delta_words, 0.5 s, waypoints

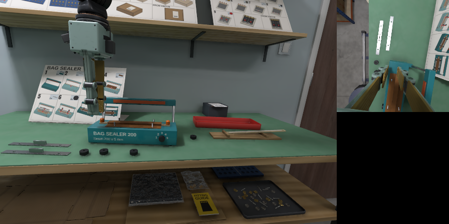R -236 109 514, -3 100 0, 0 0 100, 34. Base. Camera 237, 1 23 97, 100 -4 0

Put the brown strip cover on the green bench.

R right 115 down 1 away 27 tipright 1 B500500500
